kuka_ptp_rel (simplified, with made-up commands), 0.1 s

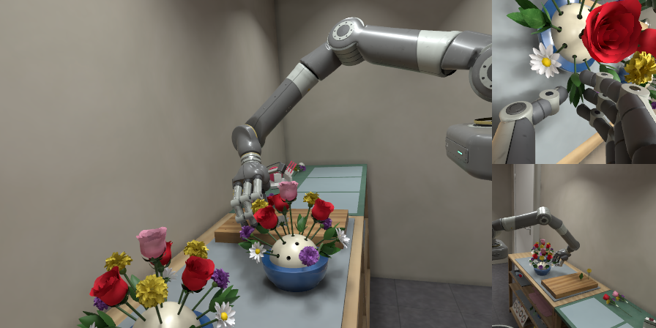R joints 35 66 34 80 -18 76 -121, 615 23 127, -24 61 -75, 17 79 59, 23, tips 0 -22 175, 30 16 176, 0 25 178, -30 16 176. Torso joints 864. Base. Camera 321 837 426, 35 -92 -16, -94 -34 -9

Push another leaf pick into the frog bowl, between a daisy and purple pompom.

PTP_REL {A1 0.10, A2 -0.06, A3 0.03, A4 0.78, A5 0.27, A6 -0.83, A7 0.23}
GRIP(8.3)
